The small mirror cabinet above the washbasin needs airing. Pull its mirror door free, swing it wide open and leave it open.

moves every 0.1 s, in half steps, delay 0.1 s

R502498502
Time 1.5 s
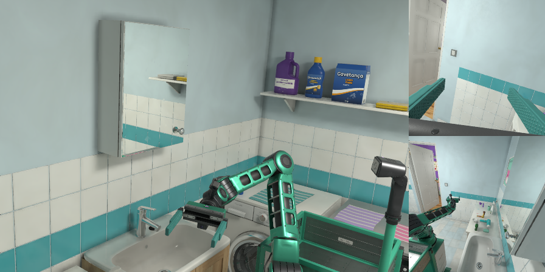C513 R499634510472507404404494527128e589617654

R495498508502504502500
R481498517506510504500
R468496532510516505500
R455496546514522505500
R448496558519528507500
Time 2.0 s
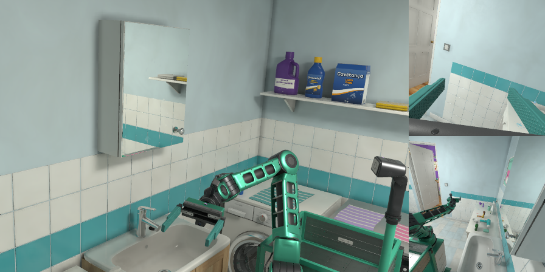C513 R494634515464512408407489535128e593615652

R445496566521530506500
R444492580522532504500
R449492588522534502500
R455488598520534502500
R458486607520534502500
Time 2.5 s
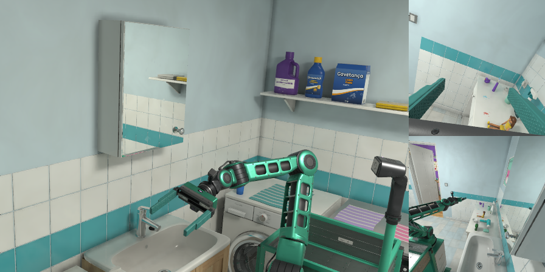C513 R479633534439526425421477556128e610611644

R463484615518534501500
R473482616518534499500
R479478622516532499500
R485480621514530497500
R491480621510530497500
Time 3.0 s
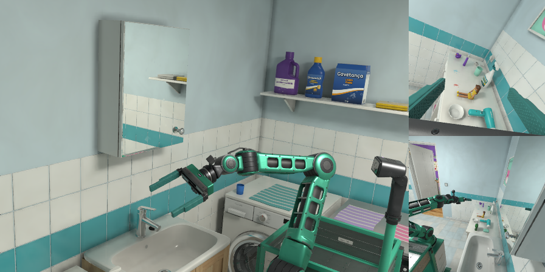C513 R471629565421536450439467572128e626610635

R495478621508528497500
R499476622508528497500
R503476622506526496500
R507476618504526496500
R509474622502526496500
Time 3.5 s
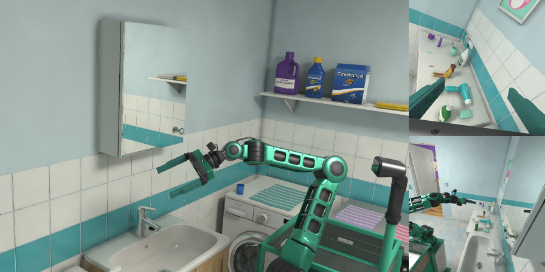C513 R471624596413541473457464583128e635610628

R511474620502526496500
R513474619502524496500
R515474615500524496500
R517472617498524496500
R517472617498524496500
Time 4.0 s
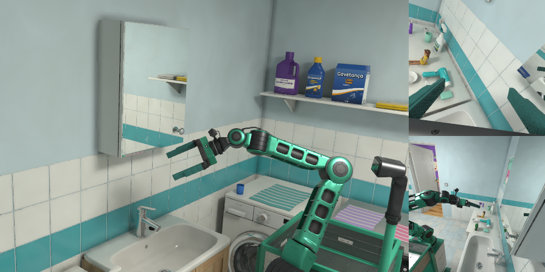C513 R475617626411545492475465590128e638609623

R519472617496524496460
R519470615494526496460
R519470617494526494460
R519470615492526495500
R521470617490528495500
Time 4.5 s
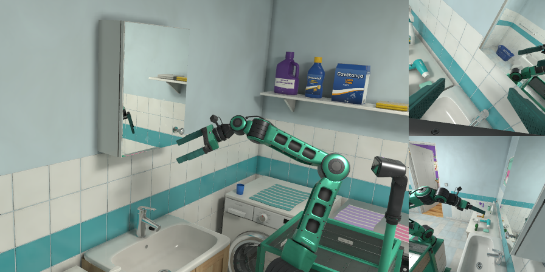C513 R479610657413549509494470595128e635606619

R521470615488528495500
R519468615488530495500
R519466615486530495460
R517468615486532495469
R517470615484532497500
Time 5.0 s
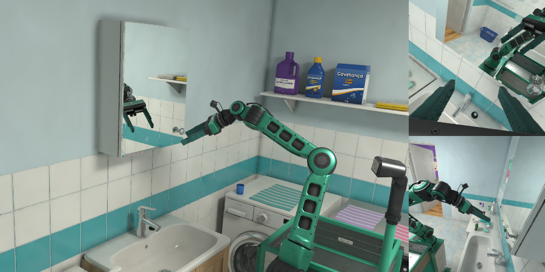C513 R485602686420555524517483597088e623601619

R516472605484530497500
R513476597484530497500
R506480584486528497500e417484490
R506484574488524497500
R503490564490522499500
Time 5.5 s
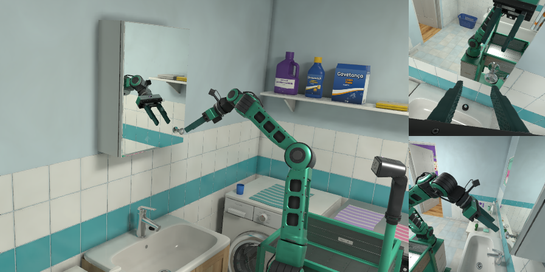C513 R488596711429562535541496591057e603598623

R496498548492518499500
R493502535496514498500
hold
hold
hold
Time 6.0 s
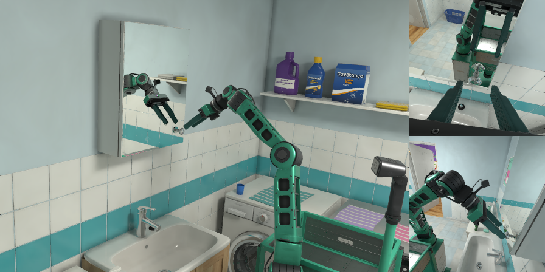C513 R487596719434564539551500586057e590599626

hold
hold
hold
R502496506
hold
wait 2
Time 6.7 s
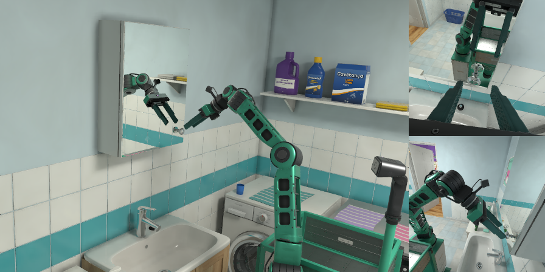C513 R487596720434564540551499586057e590599626

R486510507
R471522512498502500500
R463530515
R467526517
R473524518
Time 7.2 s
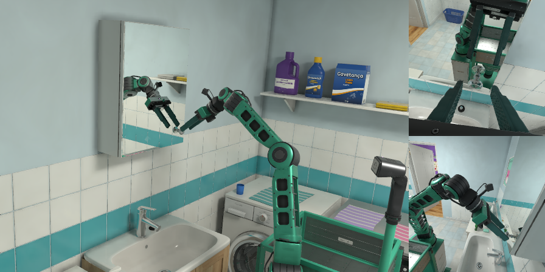C513 R482600721435565540552500586057e588600628

R479520514500500500460
R491510509500500500460
R494502506500500502460
R498498504500500502460
R500498506
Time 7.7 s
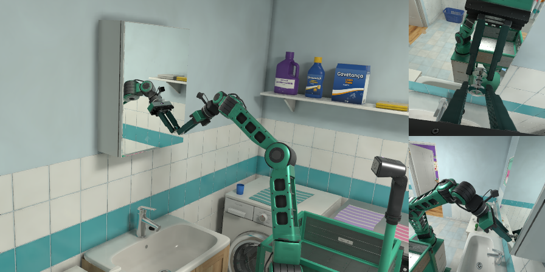C513 R478604723435564539552500586035e586601631

hold
hold
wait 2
R508498501500504500500
R514498495500506500500
R523498486500508500500
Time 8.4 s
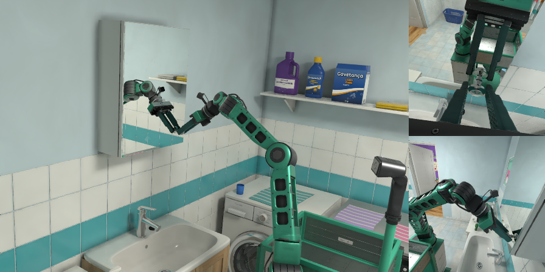C513 R478604723435564540552500585035e586601630

R529498482500510500500
R536498475500512500500
R542498467500514500500
R547498458500518498500
R551498452498520498500e534476423
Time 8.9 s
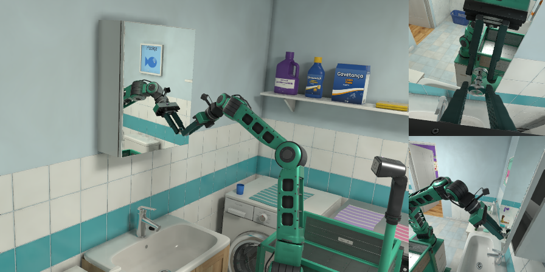C513 R485604717439564547562500579035e595596621

R550500446498520500500e535482437
R552500440500522500500e536488449
R548500440498520500500e529492456
R543500439498520498500e521492454
R541500435498520500500
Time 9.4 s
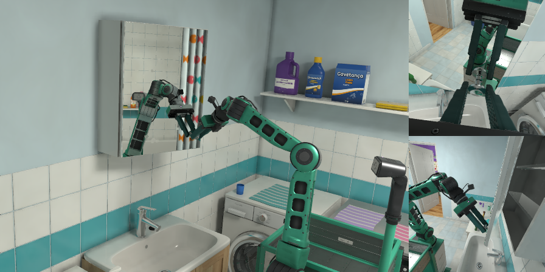C513 R498604702451564560577500563035e605593607

R537500437498518500500
R535500433498520500500
R529500438498518500500e493492460
R520500450498514500500
R515500463498508500522
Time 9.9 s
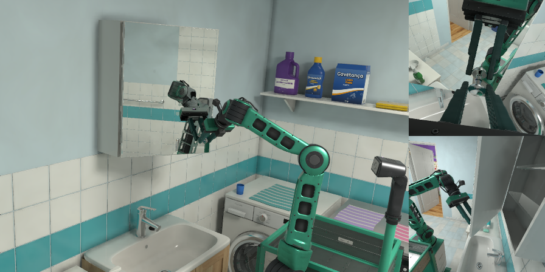C513 R507604684465564569589500545035e608591597

R507500481498502500500e491496481
R504500494
hold
hold
hold
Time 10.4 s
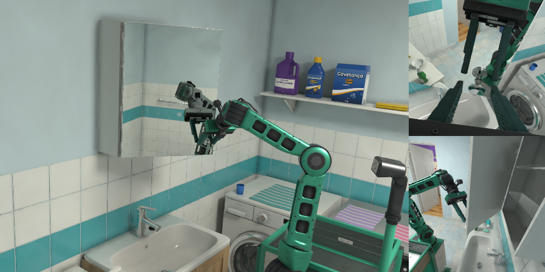C513 R509604679469564570591500541057e608591594

R500496502
R506484494500494500500
R515468485500488500500e511500483
R539450483502478500500e534504477
R555440486502468498500e553508480
